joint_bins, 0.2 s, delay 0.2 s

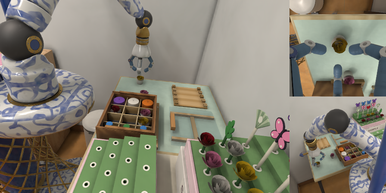R joints -75 41 -36 104 33 46 51, 373 342 864, -1 0 -100, 87 -50 -1, 46, tips 0 -31 133, 27 16 133, -27 16 133. Torso joints 523. Base. Camera 441 -452 1247, -3 83 -55, 99 9 8

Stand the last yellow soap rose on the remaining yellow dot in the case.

131 134 133 128 132 122 125 67 128 130 128 125 126 128 130 126 128 128 128 128 128
